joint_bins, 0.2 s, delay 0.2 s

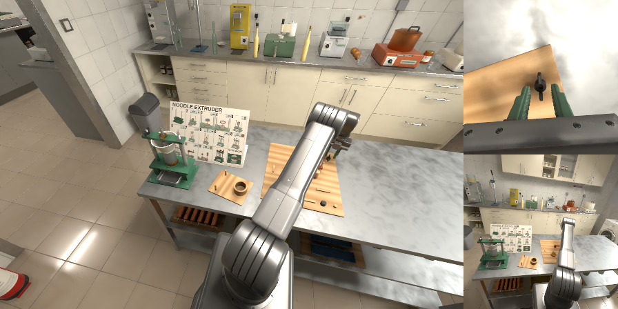R joints 22 80 28 0 73 -7, 729 -335 44, 0 1 -100, -26 -97 -1, 32. Torso joints 538. Base. Head 13 45. Camera -88 17 762, 69 16 -71, 23 -97 0

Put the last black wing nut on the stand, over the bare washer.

128 129 128 128 128 128 75 128 128 128 128 128 128
